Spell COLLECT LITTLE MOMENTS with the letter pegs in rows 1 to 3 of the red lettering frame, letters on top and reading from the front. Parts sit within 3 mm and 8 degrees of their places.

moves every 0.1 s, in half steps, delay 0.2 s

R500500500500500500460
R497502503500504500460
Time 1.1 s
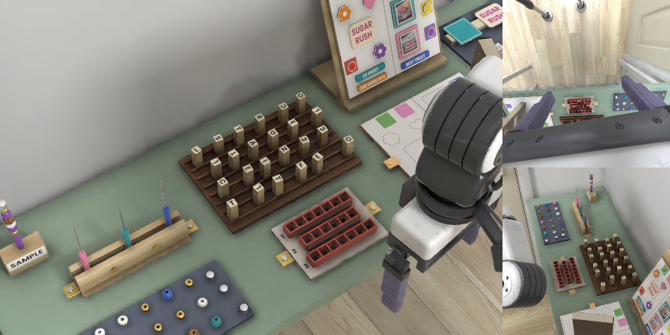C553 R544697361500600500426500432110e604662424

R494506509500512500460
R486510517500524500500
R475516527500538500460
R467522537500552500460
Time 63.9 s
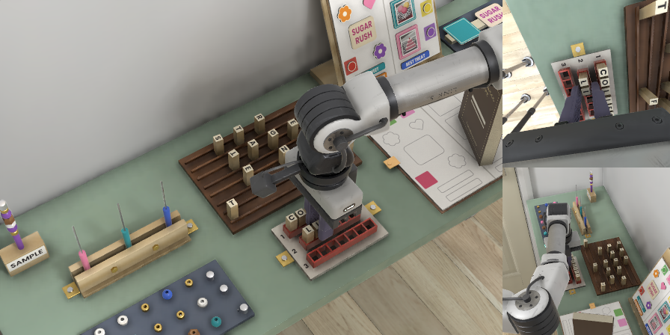C553 R519749410500600500445500584019e607681430

R451466515497500505500
R420480525494500509500
R398494532491500512500
R391506534491500512500
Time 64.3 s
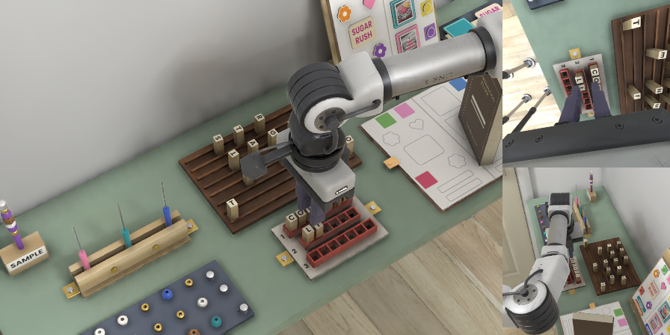C553 R512742412498600499445500584019e601680430

R403512531493500511500
R433512522496500507500
R465510510499500506500
hold
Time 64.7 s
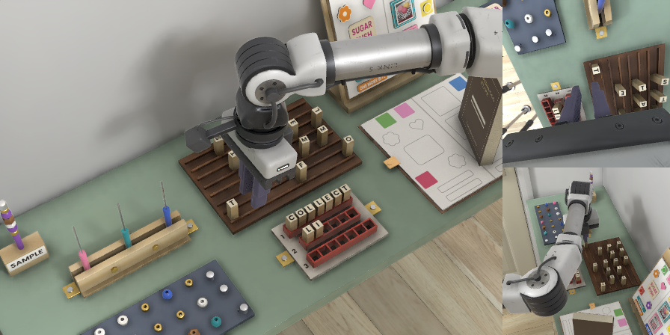C553 R492743418491599493445501584019e587685429

R498502501
hold
hold
R500510500
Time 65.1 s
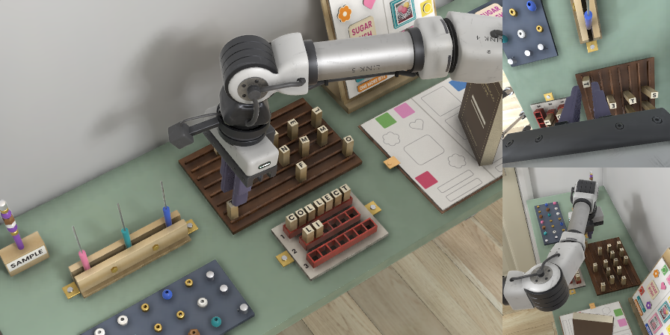C553 R489744419489599492445500584019e586686429

R500520500
R500530500
R498532500
R498528500
R500522500500500500488
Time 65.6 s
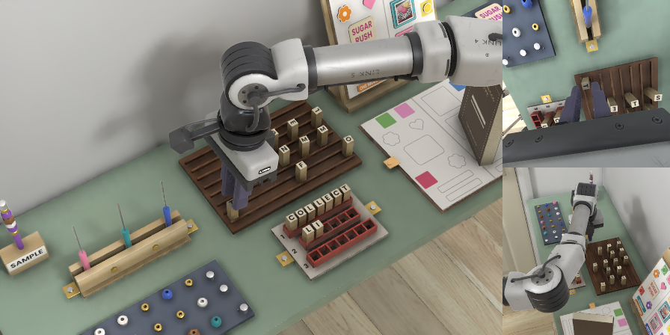C553 R489748419489599492445500584019e586688429

hold
hold
hold
hold
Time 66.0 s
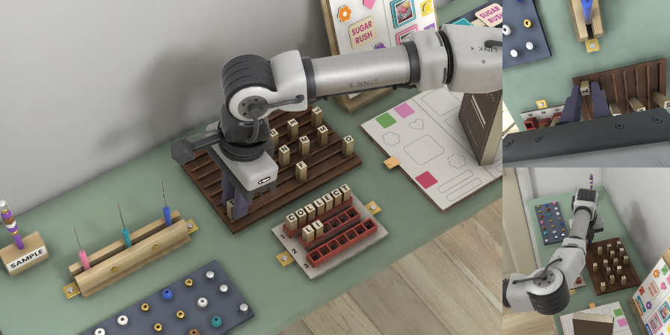C553 R489752419489599492445500584011e586690429

R500490500
R502478499
R520464494
R543456490
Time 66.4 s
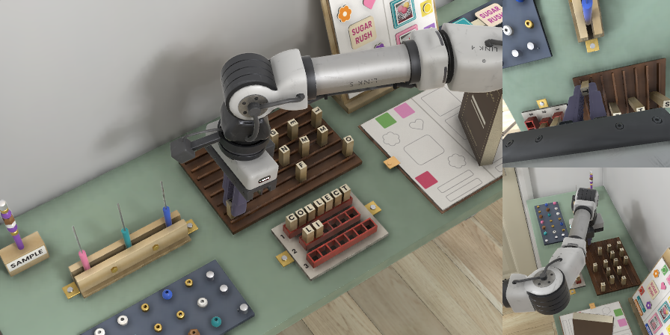C553 R489750419489599492445500584011e586689429

R573454484
R597460479
R610476478
R608496478
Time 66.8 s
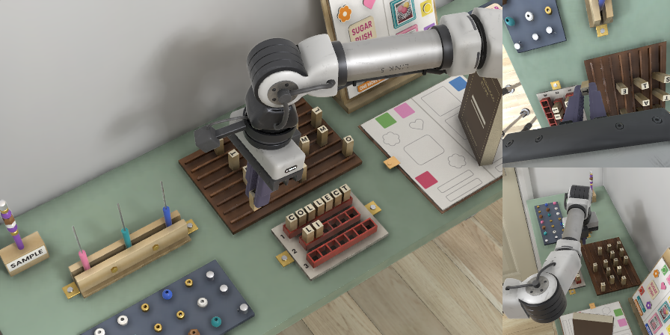C553 R503741416488599493445500584011e600683430

R587506481
R561510485
R531506491
R511502496
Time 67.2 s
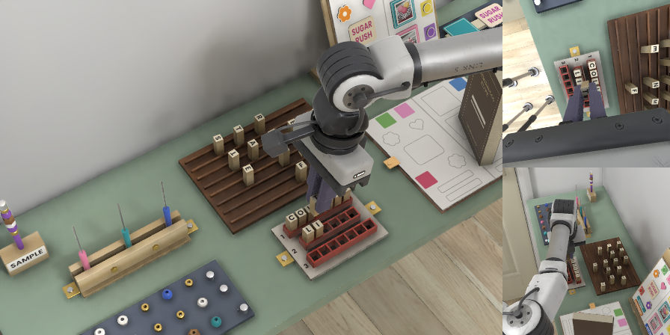C553 R521741412488599492445500584011e617682430

R502500500
hold
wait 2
R498508500
R498518500500498502500
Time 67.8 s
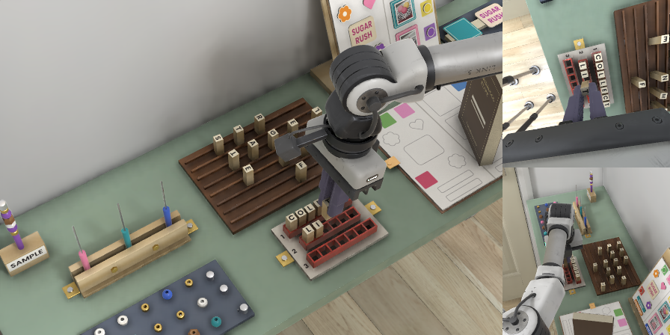C553 R522741412489599492445500584011e619682430

R500526500
R502530500
R500528500
R498524500
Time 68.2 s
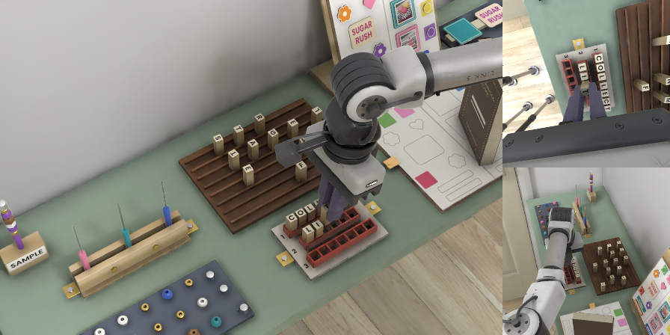C553 R522746412488599492445500583011e619685431

R500520500
R500518500
R500514500
R500510500
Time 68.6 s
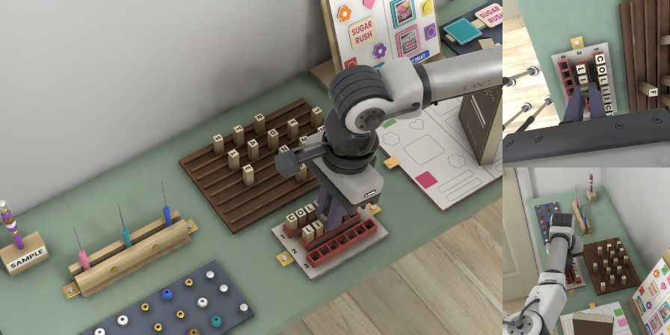C553 R522750412488599492445500583011e619687431

R500506500
hold
hold
hold
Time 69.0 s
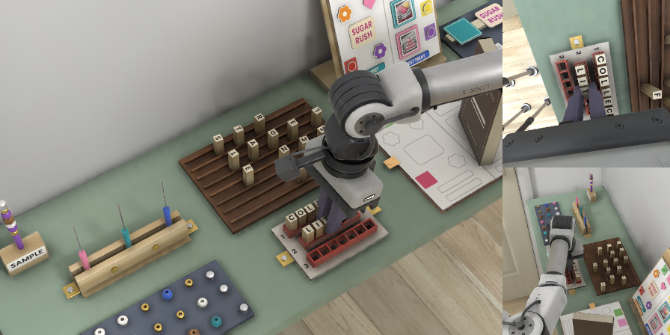C553 R522752412488599492445500583011e619688431

R500500500500500500510
R500500500500500500508
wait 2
R500496500
R500486500
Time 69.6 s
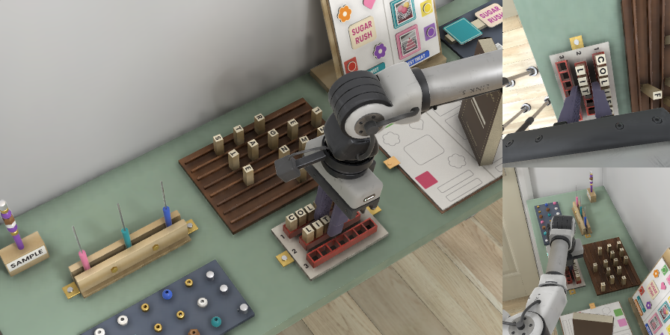C553 R522752412488599492445500583019e619688431

R500474500
R500464500
R497460505500508500500
R488462518500520502500
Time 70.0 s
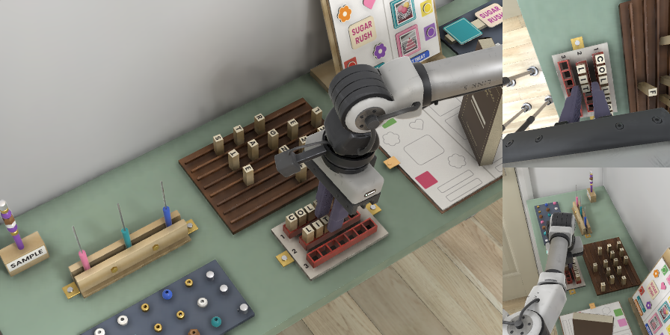C553 R522747412488599492445500583019e619685431

R471472536499540504500
R456486556496564507500
R442496573498584510500e475498502
R433500587499598512500e463494502
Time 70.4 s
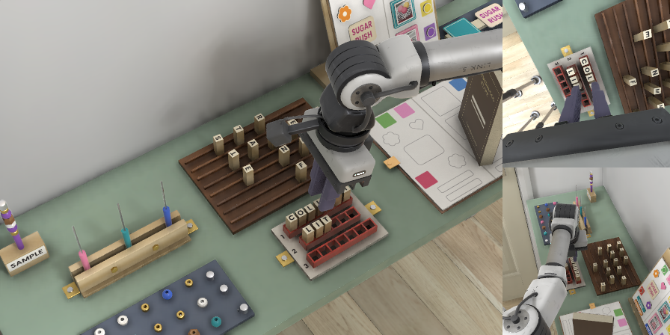C553 R517741419484598495470500595019e617682430

R427502592501606513500
R426502596505608513500
R430502590507604514500
R435506584509594512500
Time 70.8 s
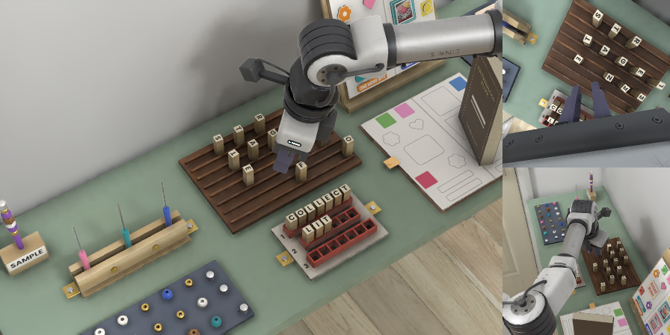C553 R503742437477597511541500591019e607679430

R448508566508576508500
R462508547507554504500
R479504528505532503500
R491502512503514503500
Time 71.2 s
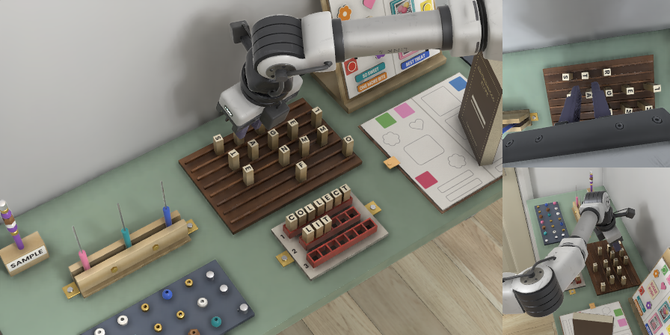C553 R492743451482595527583500556019e592678428

hold
hold
R500510498
R500520500
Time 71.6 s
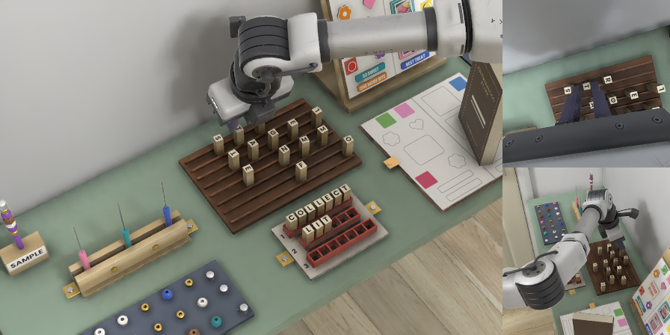C553 R491743453483594530586500550019e590678428

R500530500
R500534500
R500530500
R498522500498500500488
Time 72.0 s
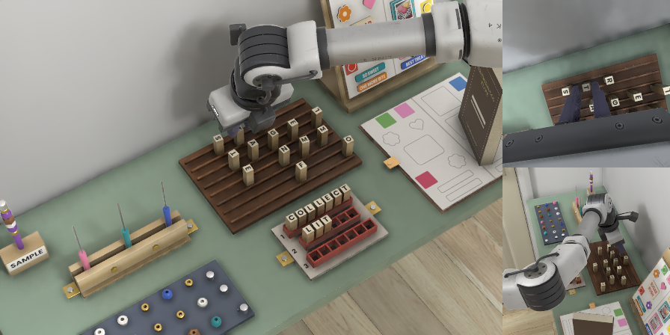C553 R491749453483594530586500550019e590680428

hold
hold
hold
hold
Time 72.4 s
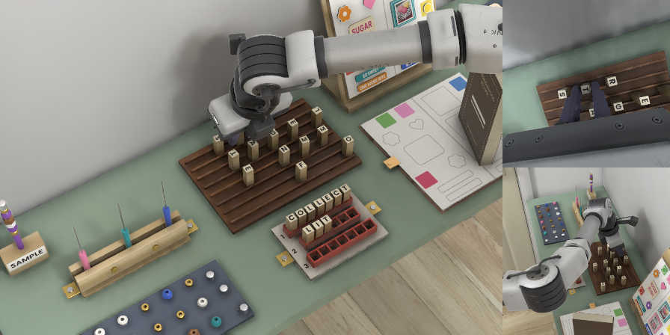C553 R490751453483594529586500550019e590682429

hold
hold
R500490500
R502480500
R503464497500496500500
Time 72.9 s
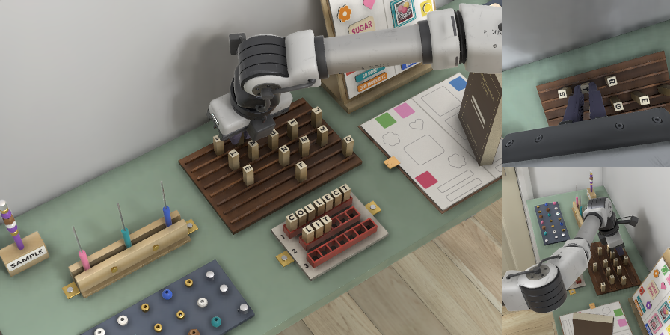C553 R490751453483594529586500550011e590682429

R509454490500490500500
R522452474500470500500
R541456458500448500500
R557470439500426500500
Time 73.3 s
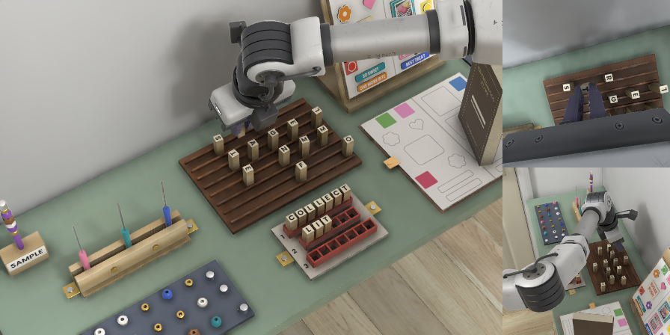C553 R493742450480594528581500559011e594677428

R569484424500410500500
R580496414500398500500
R582500410498390500500
R580502412499392498500e586554499
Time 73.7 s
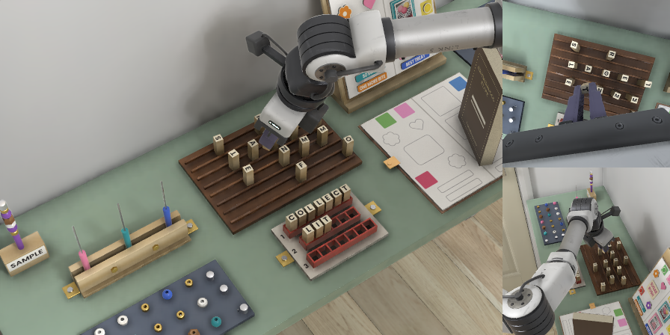C553 R506738436468594512533499594011e616678429

R575506417499400498500
R562510428498414500500
R550512444498432500500
R531514464498456500500
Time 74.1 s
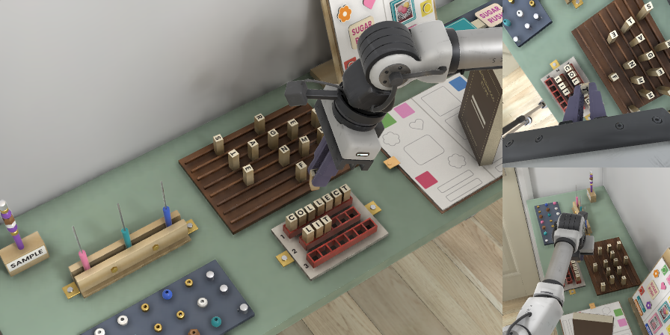C553 R521739419468594488464500593011e630688429

R514512483498478500500
R505506495
hold
hold
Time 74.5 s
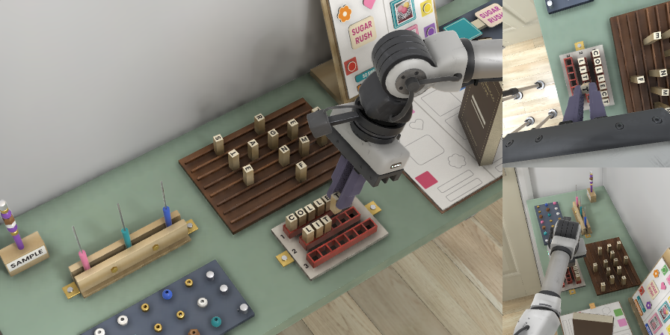C553 R525741414472594481445501584011e633692429

hold
R498510500
R499518498502500499500
R499526498
R498530500
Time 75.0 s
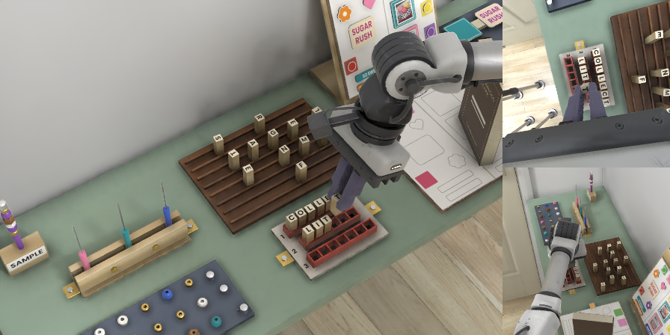C553 R525743414472594481445501584011e632692429

R500530500
R500524500
R500518500
R500516500
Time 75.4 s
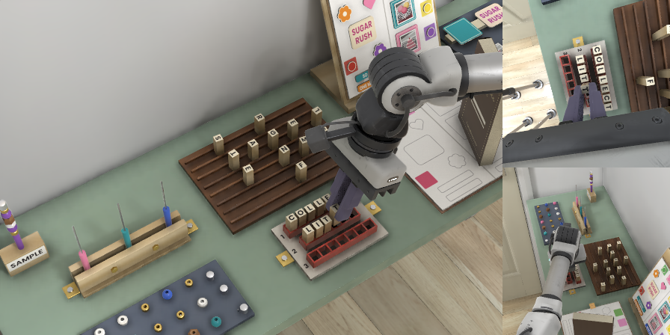C553 R525748414472594482445500584011e632695429

R500514500
R500512500
hold
hold
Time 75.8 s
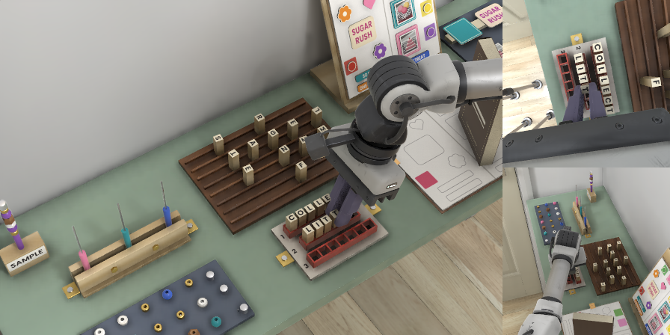C553 R525751414472594482445500584011e632696429

R500502500500500500510
R500502500500500500508
hold
hold
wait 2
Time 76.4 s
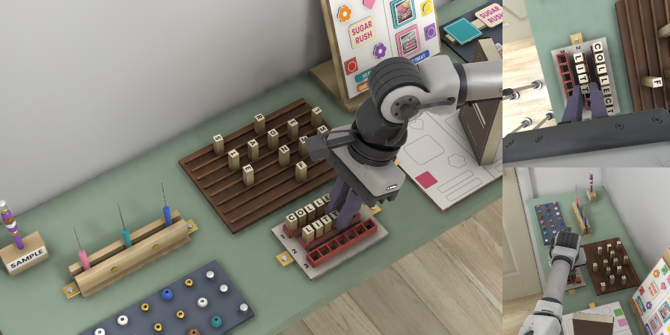C553 R525752414472594482445500584019e632696429

R500498500
R500490500
R500480500
R500470500
R500462502500498500500
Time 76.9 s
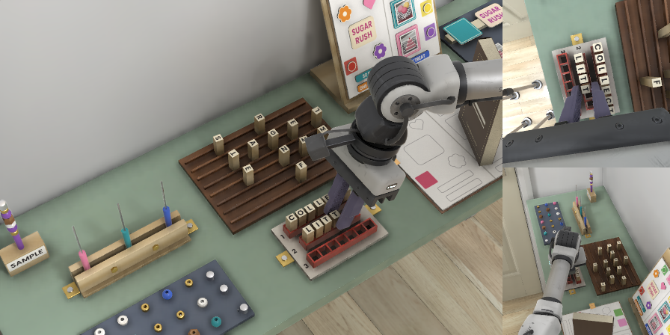C553 R525750414472594482445500584019e632695429

R499462514501486496500
R497468530504470493500
R493482556511448488500
R490492580518428486500
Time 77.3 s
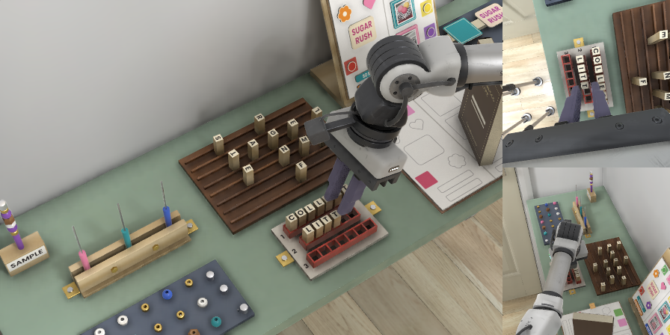C553 R525742417476595480437501578019e629692430

R488498598524408485500
R487500608529398488500
R488502614532392493500
R487504616533394497500
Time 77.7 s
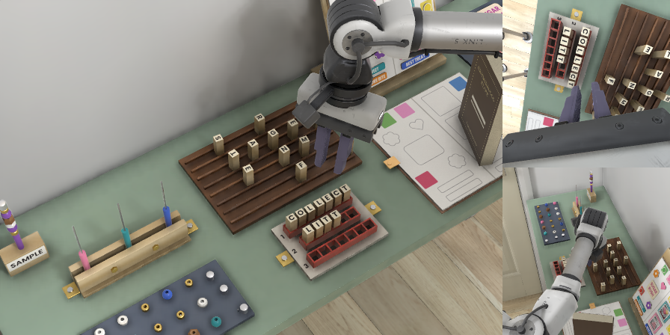C553 R523741436496599487404500528019e615689432

R487508608532402503500
R490512594527414506500
R494512570521434507500
R495510548515456506500
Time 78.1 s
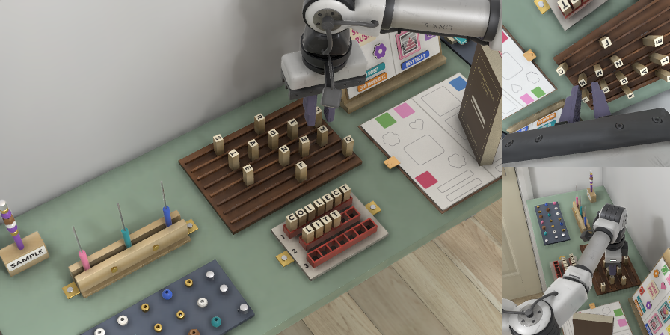C553 R520742457497600506409500459019e610689432

R498506524507478504500
R500502508
hold
hold
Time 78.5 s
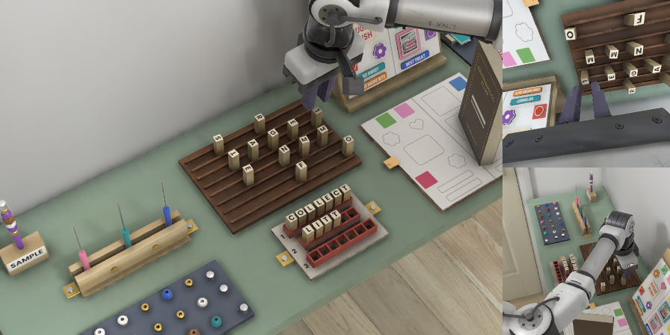C553 R520744464493599511419501441019e611691432

R498508500
R498520500
R498530500
R500534500
R500530500
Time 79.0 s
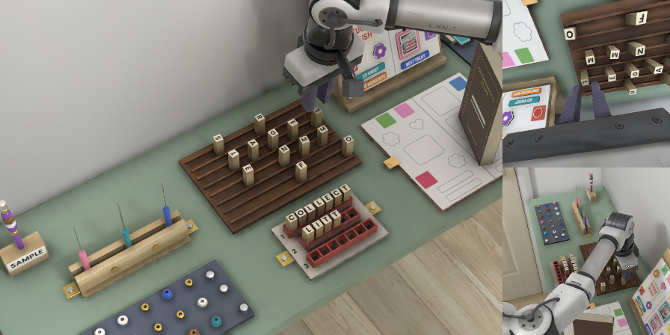C553 R519746464493599512419501441019e611692432

R502522500500500500488
R500510500
hold
hold
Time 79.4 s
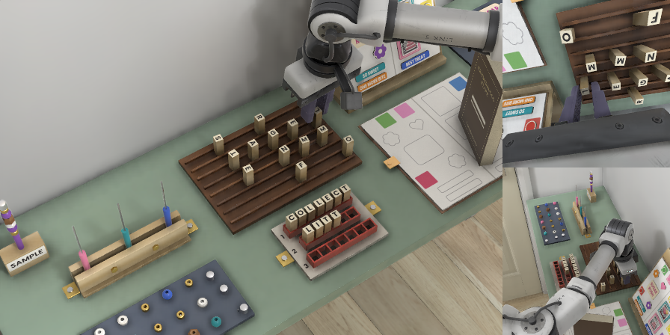C553 R520752464493599511419501441018e611694432

R500498500
R500490500
R500478500
R501464496500504500500
